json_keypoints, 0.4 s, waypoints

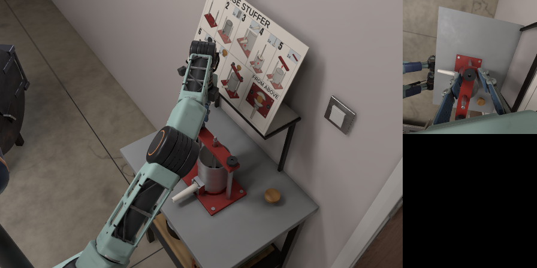R 556 328 250, -1 2 -100, 89 46 0, 47. Base. Camera 62 -400 1224, 37 53 -76, 83 -56 1
{"arm": {"points": [557.3, 326.5, 370.2, 525.9, 313.1, 250.3, 585.9, 343.9, 250.1]}, "base": [0.0, 0.0, 0.000]}

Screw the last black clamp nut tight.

{"arm": {"points": [556.2, 329.5, 368.3, 541.6, 298.3, 248.5, 569.8, 359.5, 248.1]}, "base": [0.0, -0.1, 0.000]}
